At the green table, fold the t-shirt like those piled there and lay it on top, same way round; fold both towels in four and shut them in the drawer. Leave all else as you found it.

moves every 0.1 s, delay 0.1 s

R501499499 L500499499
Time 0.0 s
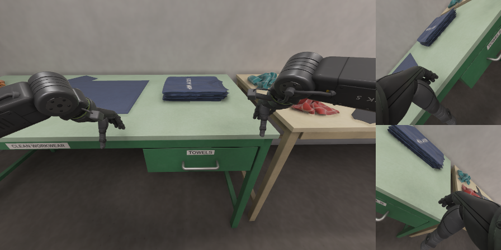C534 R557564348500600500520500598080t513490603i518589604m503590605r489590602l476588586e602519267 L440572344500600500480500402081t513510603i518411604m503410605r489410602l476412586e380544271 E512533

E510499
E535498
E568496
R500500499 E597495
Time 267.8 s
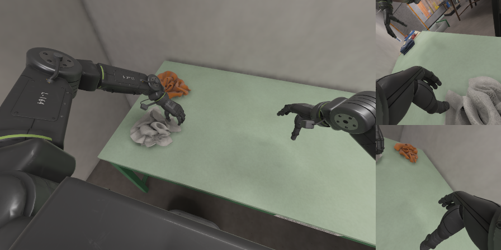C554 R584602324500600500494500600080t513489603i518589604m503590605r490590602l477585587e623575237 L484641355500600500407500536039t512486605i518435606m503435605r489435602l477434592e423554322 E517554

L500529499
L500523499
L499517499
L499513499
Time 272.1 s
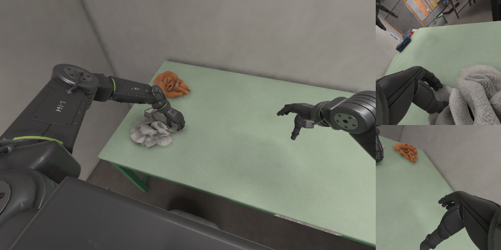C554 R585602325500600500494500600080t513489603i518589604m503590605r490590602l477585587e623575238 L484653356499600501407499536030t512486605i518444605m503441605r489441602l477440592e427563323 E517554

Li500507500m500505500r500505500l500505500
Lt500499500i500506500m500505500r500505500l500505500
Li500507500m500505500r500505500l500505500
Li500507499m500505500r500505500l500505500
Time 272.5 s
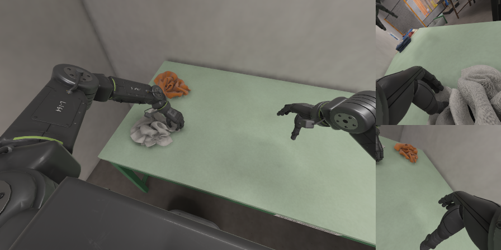C554 R584602325500600500494500600080t513489603i518589604m503590605r490590602l477585587e623575238 L484653356499600501407499536024t512486604i518451606m503448605r489448602l477446592e427563323 E517554

Li500507499m500505500r500505500l500505500
Li500507498m500505500r500505500l500505500
Lm500505500r500506500l500505500
L498505499m500505500r500506500l500505500
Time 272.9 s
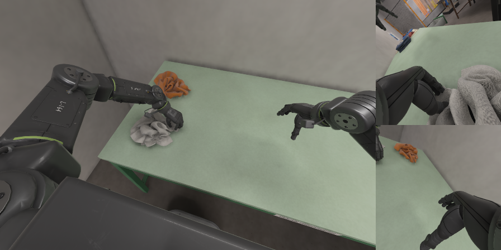C554 R584602325500600500494500600080t513489603i518589604m503590605r490590602l477585587e623575238 L484653356499600501407499536019t512487604i518457606m503454605r489454602l477452592e427563323 E517554

Lm500506500r500506500l500505500
Lm500506500r500505500l500505500
Lt501484498i499506498m500503498
Lt503469492i498514494m501505496
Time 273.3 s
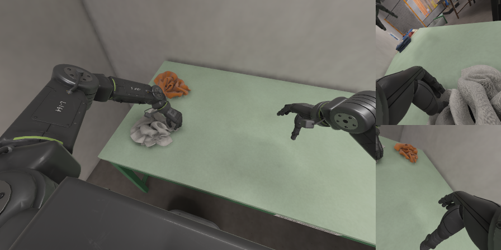C554 R584602325500600500494500600080t513489603i518589604m503590605r490590602l477585587e623575238 L484653356499600501407499536014t512486604i518459605m503460606r489461603l477458592e427563323 E517554

Lt505457483i497521489m501508494
Lt505461482i497520488m501510495
Li497520488
Lt504463482
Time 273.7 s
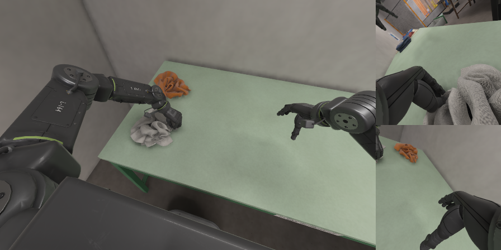C554 R585602325500600500494500600080t513489603i518589604m503590605r490590602l477585587e623575238 L484654356499600501407499536002t513476603i517461604m504462604r489462603l477460592e427563323 E517554

Lt504463481m501510494
hold
L498504498t504463481
hold
hold
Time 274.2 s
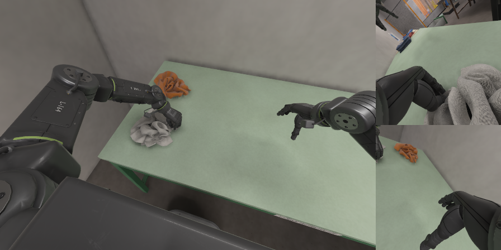C554 R585602325500600500494500600080t513489603i518589604m503590605r490590602l477585587e623575238 L484653356499600501407499536000t514474603i518460605m504463605r489462602l477460592e427563323 E517554

hold
hold
hold
L498505498
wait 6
L498502498
L499499498
L499495498
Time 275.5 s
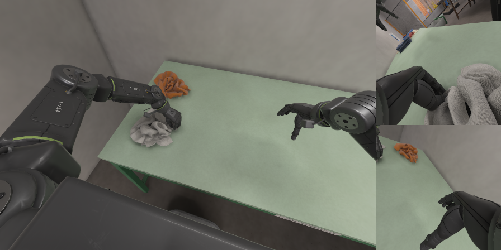C554 R584602325500600500494500600080t513489603i518589604m503590605r490590602l477585587e623575238 L483653356500600501407499536000t514473603i518459605m503463605r489462603l477460592e427563323 E517554

L500491497
L501487497
L503483497t504471483
L504481498499499498500t504477486
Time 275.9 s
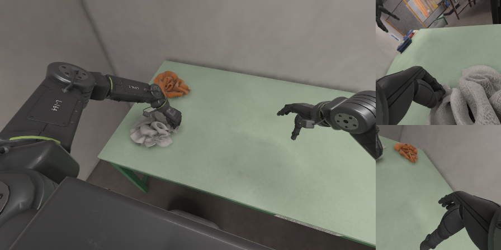C554 R584602324500600500494500600080t513489603i518589604m503590605r490590602l477585587e623575237 L483651355500600500407500536000t513461600i518461605m504468602r489462603l477460592e426561322 E517554

L505479498498498496500m501505497
L507477498498497495500
L507480498498497495500
hold
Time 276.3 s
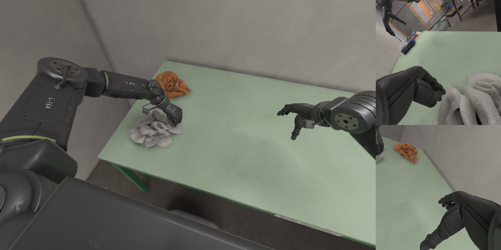C554 R584602324500600500494500600080t513489603i518589604m503590605r490590602l477585587e623575237 L485644355503600499406504534000t512460600i518461605m504467603r489462603l477460592e424558322 E517554

Li497518490m500501497r500496500l500496500
Lt505481488i497517490
Lt502489493i498512494m500499499
Lt500496497i499508497m499496502
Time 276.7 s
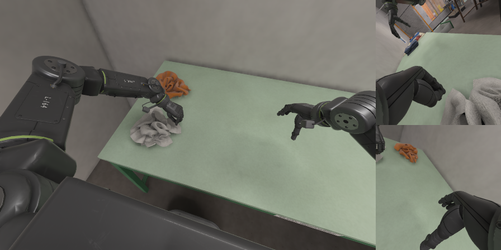C554 R584602324500600500494500600080t513489603i518589604m503590605r490590602l477585587e623575237 L486642355506600498406506533000t513460600i518460605m504468600r489459602l477457592e423557321 E517554

Lt499504500i500503499m499492506
Lt499511502i501500500m498490507
hold
Lt497509502
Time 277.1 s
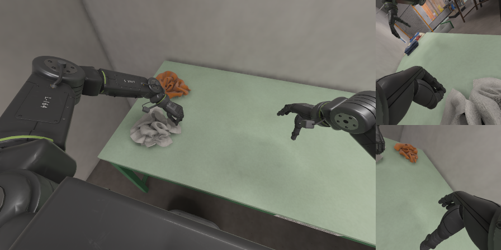C554 R584602324500600500494500600080t513489603i518589604m503590605r490590602l477585587e623575237 L486642355506600498406506533000t513464600i520459605m504466601r489458603l477456592e423557321 E517554

Li500499500
Lt500490497i499505498m500502499
Lt503476489i498512494m501507496
Lt505470483i498515492m502509495
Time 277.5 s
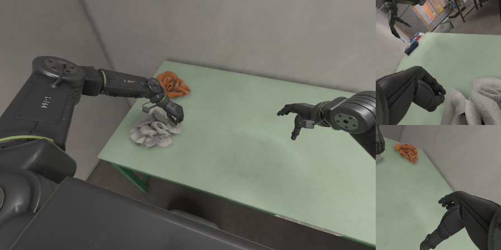C554 R584602324500600500494500600080t513489603i518589604m503590605r490590602l477585587e623575237 L486642355506600498406506533000t511467601i518462604m502461605r489458603l477456592e423557321 E517554

Lt504480489i499511494m502506496
Lt504489494i502507497m501504497
Lt502498499i503501500m501503499
Lt501507502i502495502m501500500
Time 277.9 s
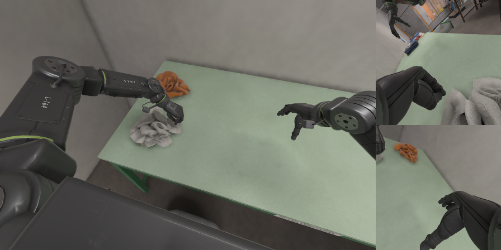C554 R584602324500600500494500600080t513489603i518589604m503590605r490590602l477585587e623575237 L486642355506600498406506533000t511462599i520464603m502460605r489458603l477456592e423557321 E517554

Lt500509502i499494502
hold
Lt501500500i499501500m500501499
Lt502483493i499509496m500505497
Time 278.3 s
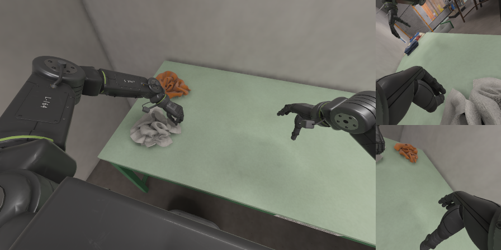C554 R584602324500600500494500600080t513489603i518589604m503590605r490590602l477585587e623575237 L486642355506600498406506533000t511470601i519460605m503460605r489458603l477456592e423557321 E517554

Lt504471485i498516491m501508495
Lt500506503i499495501m500498501
Lt500509505i499493503
Lt500510505i501494503
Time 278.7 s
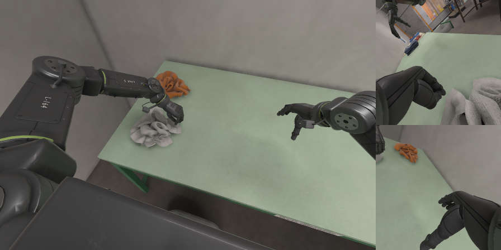C554 R584602324500600500494500600080t513489603i518589604m503590605r490590602l477585587e623575237 L486642355506600498406506533000t511461599i518461604m503460605r489458603l477456592e423557321 E517554

Lt500507503
Lt500501501
Lt500500501
Li500499500
Lt501499500
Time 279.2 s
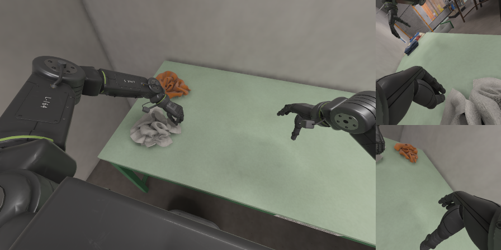C554 R584602324500600500494500600080t513489603i518589604m503590605r490590602l477585587e623575237 L486642355506600498406506533000t511469603i519459605m503459605r489458603l477456592e423557321 E517554

Lt501497500
Lt501497501i499498501
Lt501497501
Lt501496500
Lt502492497i500504498m501502499
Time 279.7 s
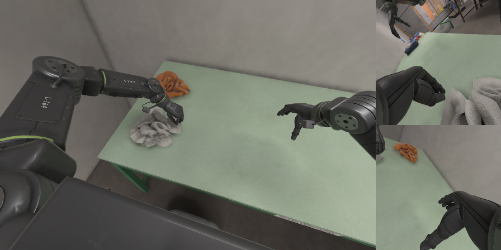C554 R584602324500600500494500600080t513489603i518589604m503590605r490590602l477585587e623575237 L486642355506600498406506533000t512467605i518458605m503459605r489458603l477456592e423557321 E517554

Lt503479490i499513494m501506497
Lt504476487i499515493m501507496
Lt503486494i499510496m500504498
Lt502496498i501505498m500501499
Lt501501500i501502500m499500500
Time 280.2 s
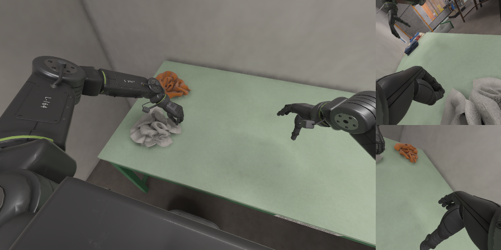C554 R584602324500600500494500600080t513489603i518589604m503590605r490590602l477585587e623575237 L486642355506600498406506533000t511462603i517458605m504459605r489458603l477456592e423557321 E517554

Lt501501500
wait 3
Lm501501499
hold
hold
Lm500501500
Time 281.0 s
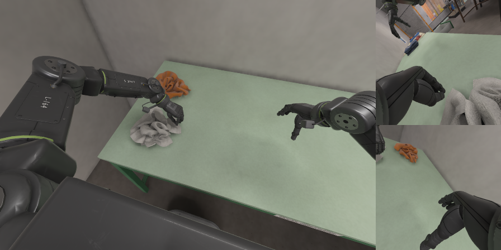C554 R584602324500600500494500600080t513489603i518589604m503590605r490590602l477585587e623575237 L486642355506600498406506533000t512465603i518458606m503459605r489458603l477456592e423557321 E517554

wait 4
L500498499500499500500
L501494498500494497500t500502501i500498501m500496501r500495501l498496501
L501490498500487494500t500516502i502483503m499482502r499482502l497486502
L501487497500482492500t500530501i501468501m499467501r500468501l498472500
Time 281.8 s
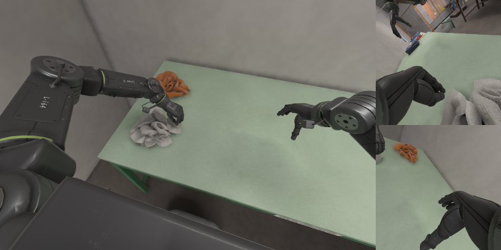C554 R584602324500600500494500600080t513489603i518589604m503590605r490590602l477585587e623575237 L487641355507600498405507530000t512466604i518456606m503457606r489456603l476454592e422557321 E517554

L501486497499480491500t501531500i500467499m500468499r500469499l500473498
L501486497499479491500i498479498r501480497l501481497
L501487497499479491500i499487497r501491498l502489497
L501489497499478490500t500504500i499496498
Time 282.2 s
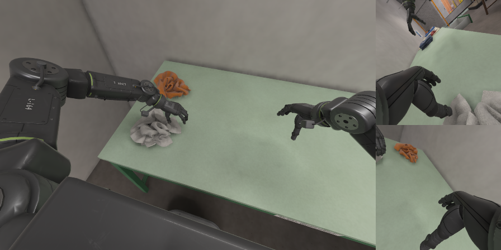C554 R584602324500600500494500600080t513489603i518589604m503590605r490590602l477585587e623575237 L488637354516599500402516509061t513498604i518425607m503423605r489423603l475425591e415556318 E517554

L501491497499478490500
L500494497500478492500
L499495497501478494500l500499500
L499496497501478495500
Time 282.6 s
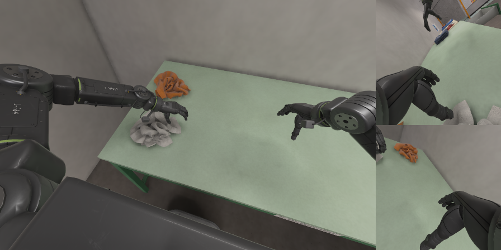C554 R584602324500600500494500600080t513489603i518589604m503590605r490590602l477585587e623575237 L488635354525597504404526486066t512500605i517422605m503422605r490421602l477421590e408556313 E517554

L499496497501478496500
L499497497502478496500
L499498497502478496500
L499498497502478496500
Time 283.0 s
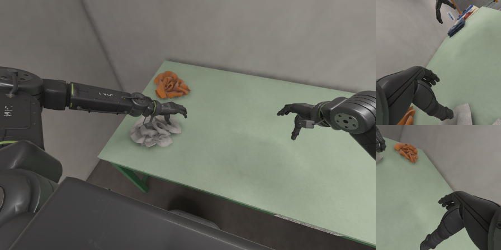C554 R584602324500600500494500600080t513489603i518589604m503590605r490590602l477585587e623575237 L488634354528595512412530464066t512500605i517422605m503422605r490421602l477420590e404556310 E517554

L499498497501478497500
L500499498499479500500
L500501498496481504500
L500503499493482507500e515488513
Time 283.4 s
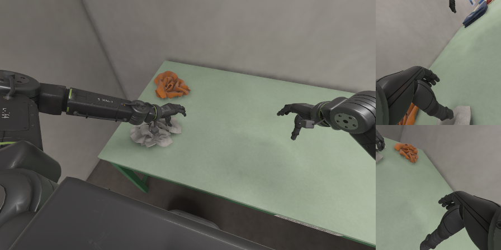C554 R585602324500600500494500600080t513489603i518589604m503590605r490590602l477585587e623575237 L488634354526595519424532444066t512500605i517422605m503422605r490421602l477420590e402557309 E517554

L499505499492483508500
L498507499492483509500e516494512
L498508499492484509500e515497511
L498509499491484509500e515502510
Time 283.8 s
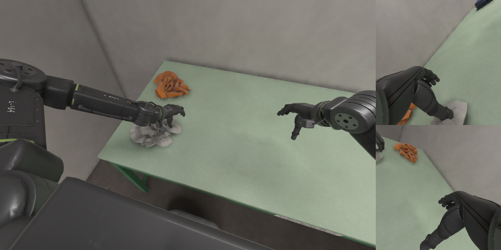C554 R584602324500600500494500600080t513489603i518589604m503590605r490590602l477585587e623575237 L487635353515598515434521428066t512500605i517422605m503422605r490421602l477420590e406553313 E517554

L498510499491484509500e514505509
L499512499493488507500e513506508
L499515499494492505500e513509507
L500518500495496504500e512511506
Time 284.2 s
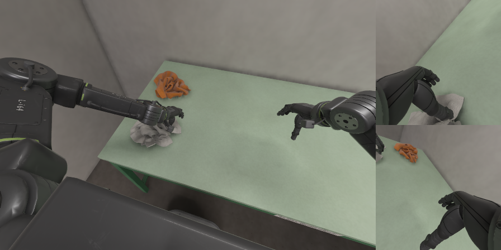C554 R584602324500600500494500600080t513489603i518589604m503590605r490590602l477585587e623575237 L487639353505600507444509417066t513500605i517422605m503422605r490421602l477420590e410554315 E517554

L500521500495497503500e512510506
L500522500496498503500
L500521499496498503500
L500519499
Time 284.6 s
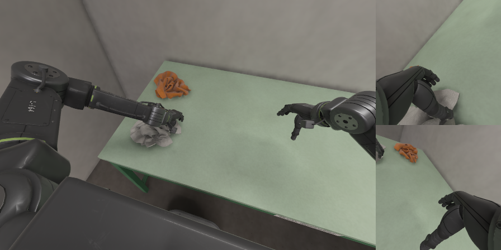C554 R584602324500600500494500600080t513489603i518589604m503590605r490590602l477585587e623575237 L486646353501600502447503415066t512500605i517422605m503422605r490421602l477420590e414557317 E517554

L499518499
L499516499
L499514499
L500512499
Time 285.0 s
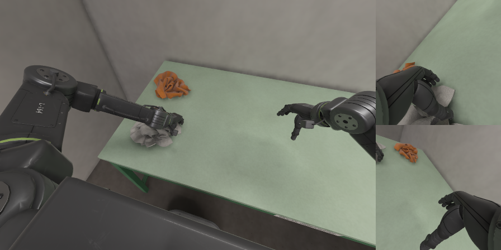C554 R584602324500600500494500600080t513489603i518589604m503590605r490590602l477585587e623575237 L486652353500600500448500415066t512500605i517422605m503422605r490421602l477420590e416561318 E517554

L500509499
L500507499
L500505499
hold
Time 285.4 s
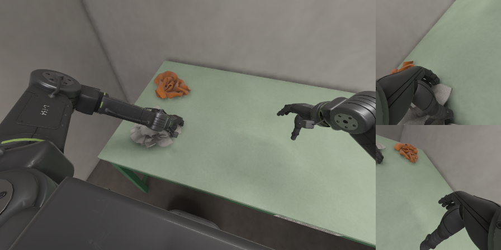C554 R584602324500600500494500600080t513489603i518589604m503590605r490590602l477585587e623575237 L486655353500600500448500415066t513500605i517422605m503422605r490421602l477420590e417563318 E517554

L499502499m500499500
hold
hold
Lm501500501
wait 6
Lm500499500
hold
hold
Lr499501500
hold
hold
hold
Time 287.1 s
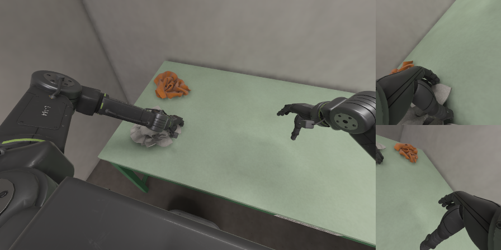C554 R584602324500600500494500600080t513489603i518589604m503590605r490590602l477585587e623575238 L486655354500600501448501415066t512500605i517422605m503421605r489421602l477420590e417564318 E517554

Lm500500501
hold
Lr501500500
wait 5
Lt500499500i500503500m500502500r500502500l500502501
Lt500496500i500505500m500505500r500505500l500504502
Li500505500l500504502
Lt500496500i500505500m500505500r500505500l500504501
Lt500496500i500505500m500505500r500505500l500505501
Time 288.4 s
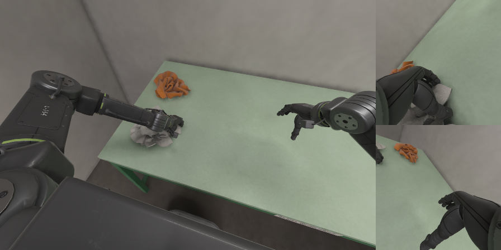C554 R584602324500600500494500600080t513489603i518589604m503590605r490590602l477585587e623575237 L486655354500600501448501415059t513497605i517427605m503424605r490425602l477424591e417564318 E517554

Lt500496500i500505500m500505500r500505500l500504500
Lt500496500i500505500m500505500r500505500l500501499
Lt500496500i500505500m500505500r500505500l499499499
Lt500495500i500505500m500505500r500505500l499498498
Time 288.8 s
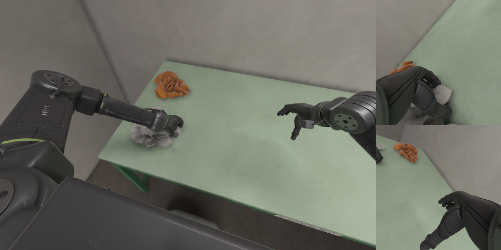C554 R584602324500600500494500600080t513489603i518589604m503590605r490590602l477585587e623575237 L486655353500600501448501415051t513494605i517432605m504430605r490431602l478432593e417564318 E517554

Lt500495500i500505500m500505500r500505500
Lt500495500i500505500m500505500r500505500
Lt500495500i500505500m500505500r500505500l500502499
Lt500495500i500505500m500505500r500505500l500505500
